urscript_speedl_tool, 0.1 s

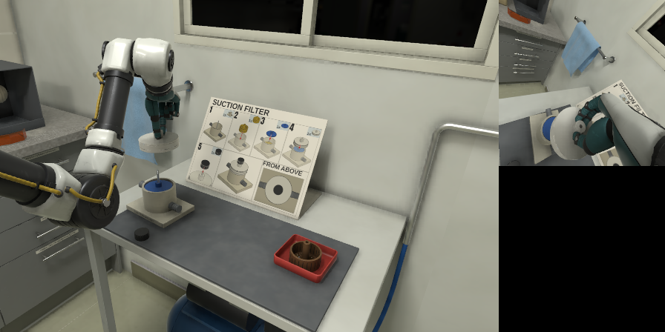R -219 308 847, -1 100 0, -13 0 99, 16, tips 15 31 124, 24 62 126, 6 61 125, -10 42 56, -22 42 51. Base. Camera 568, 2 42 91, 100 -4 0

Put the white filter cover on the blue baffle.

speedl(in_tool([0.024, 0.063, 0.193, 0.02, -0.02, -0.29]), a=5)
rq_move(253)
set_thumb([0.000, 0.000, 0.000])
set_index([0.000, 0.000, 0.000])
set_middle([0.000, 0.000, 0.000])
set_ring([0.000, 0.000, 0.000])
set_little([0.000, 0.000, 0.000])
set_base([0.000, 0.000, 0.00])
